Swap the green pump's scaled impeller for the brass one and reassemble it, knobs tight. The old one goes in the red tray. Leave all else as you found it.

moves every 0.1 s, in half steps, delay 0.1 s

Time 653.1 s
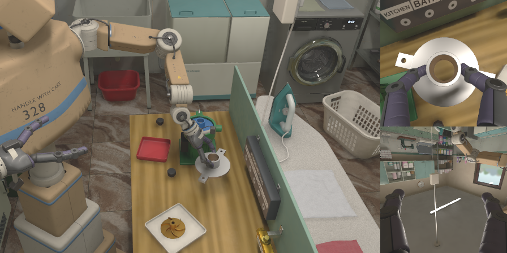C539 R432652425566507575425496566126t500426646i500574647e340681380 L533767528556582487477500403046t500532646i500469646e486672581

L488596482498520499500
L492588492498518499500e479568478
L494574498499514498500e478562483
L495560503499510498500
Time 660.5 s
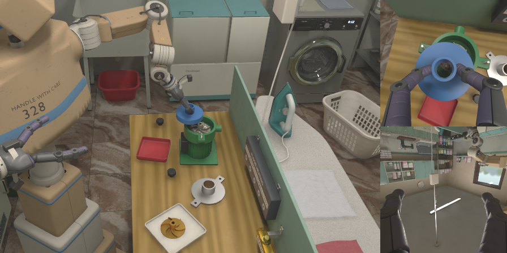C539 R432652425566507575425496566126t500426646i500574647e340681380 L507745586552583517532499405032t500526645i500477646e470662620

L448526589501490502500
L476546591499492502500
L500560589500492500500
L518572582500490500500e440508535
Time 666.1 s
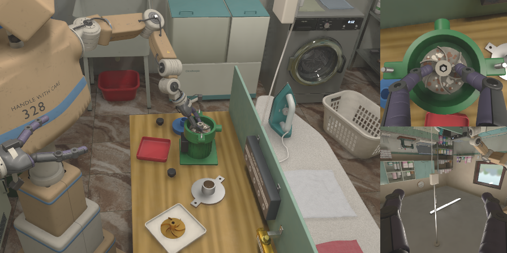C539 R432651426566507575425496566126t500426646i500574647e340681380 L522766582556583502504500400036t500527646i500474647e466673624

Lt500487500i500512500
Lt500496499i500506499
Lt500486494i500521491
Lt500475486i500537478
Lt500467480i500545468
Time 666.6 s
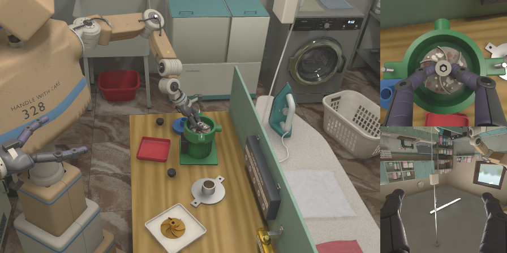C539 R432652425566507575425496566126t500426646i500574647e340681380 L522766581556583502504500400018t500518646i500483647e466673624

Li500544469
Lt500468481i500545469
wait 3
L498482501
L498468501
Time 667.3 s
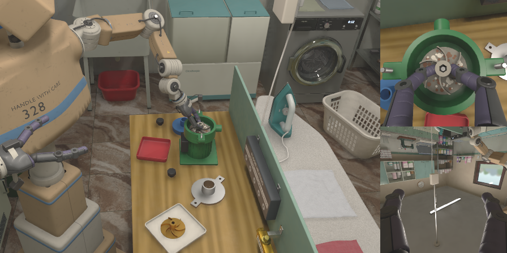C539 R432651426566507575425496566126t500426646i500574647e340681380 L522766581555583502503500400016t500516645i500484646e466673624

L498456499
L496452499
L494442498
L488444490
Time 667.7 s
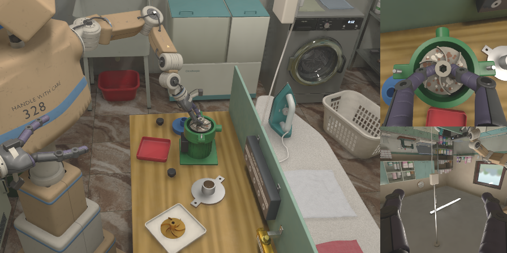C539 R432651426566507575425496566126t500426646i500574647e340681380 L522758582556583502504500400015t500516645i500483646e465670625

L472452465501498502500
L452462441501496504500
L430478430501494504500
L415494434e565496408
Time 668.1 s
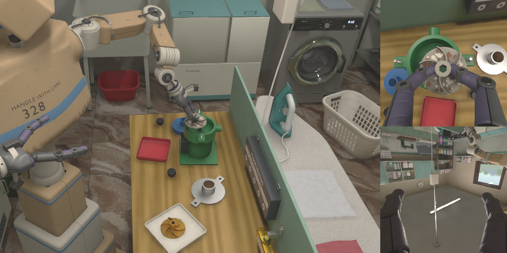C539 R432652426566507575425496566126t500426646i500574647e340681380 L515749573554584503505500400015t500516645i500483646e468668622

L402514451501494502500e570492393
L397530475501494504500e561488380
L401546503501494504500e546498380
L409554526501494504500e533510385
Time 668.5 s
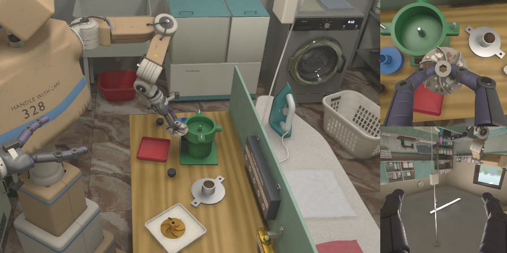C539 R432652425566507575425496566126t500426646i500574647e340681380 L495754565552585504509500400015t500516645i500484646e481667602

L417562543501494504500e520534408
L430564549501492504500e503554451
L451552540501494504500e494548500
L468540531e493530533
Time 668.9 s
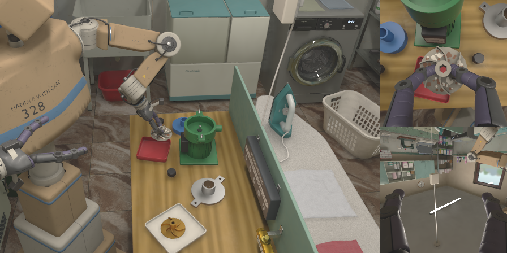C539 R432651425566507575425496566126t500426646i500574647e339681380 L480768573550586507513500401015t500516645i500484646e485674584

L479528523499498502500e491512554
L479526521499498502500e487500569
L476528518499498504500e474490590
L476528512499498504500e461496608
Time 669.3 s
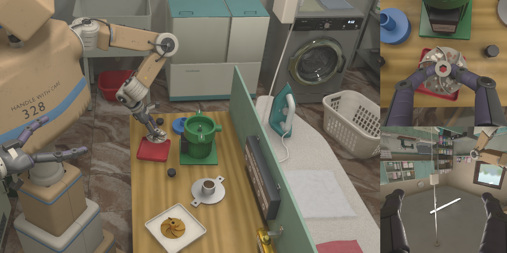C539 R432652425566507575425496566126t500426646i500574647e340681380 L476775578549587508515500401015t500516645i500484646e482679593

L485522508e447504606
L496516507e452506580
L500516508498500499500e470510541
L498518506e481516517
